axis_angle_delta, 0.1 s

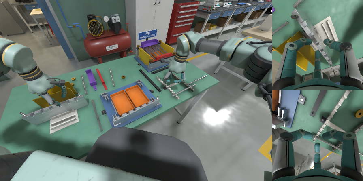R 599 -109 901, -4 4 -100, 64 -76 -6, 30, tips 0 -23 133, 19 11 132, -20 11 132. L 315 456 936, 0 -1 -100, -77 -64 1, 39, tips 0 28 146, 24 -13 147, -24 -14 147. Base. Camera 102 18 1335, 65 13 -75, 19 -98 0

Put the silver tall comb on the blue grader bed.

right position: 0.0 0.0 0.0; thumb: 0.0 0.0 0.0; index: 0.0 0.0 0.0; middle: 0.0 0.0 0.0
left position: -0.7 4.0 -1.8; rotation: 0.99 0.13 -0.06 0.7; gripper: 3.9; thumb: 0.0 0.0 0.0; index: -0.1 0.0 -0.1; middle: -0.1 0.0 0.0
base: 0.0 0.0 0.0
